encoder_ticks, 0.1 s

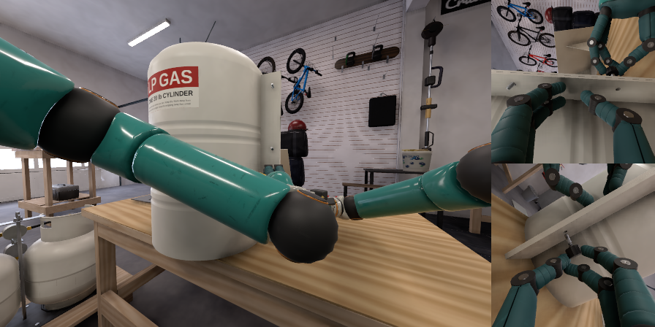R joints 84 55 -67 44 3 82 89, 631 -175 703, 6 100 4, 43 -6 90, 1, tips 0 -12 145, 12 18 148, -12 -7 140. L joints 115 18 -99 101 -11 -103 112, 570 -132 779, 99 -15 1, 1 0 -100, 20, tips 0 19 145, 12 -18 147, -12 -18 147. Torso joints 260. Base. Head -8 3. Camera 174 -13 852, 99 -14 -5, -14 -99 0
3008,2677,1284,2548,2079,2977,3059,1,0,-12,145,12,18,148,-12,-7,140,3362,2248,916,3193,1925,875,3317,20,0,19,145,12,-18,147,-12,-18,147,260,0,0,2048,1957,2079

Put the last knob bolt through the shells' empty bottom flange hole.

3007,2679,1285,2553,2079,2974,3059,0,0,11,133,12,-17,129,-12,-13,135,3362,2248,916,3193,1925,874,3317,20,0,20,145,12,-18,147,-12,-18,147,260,0,0,2048,1958,2079
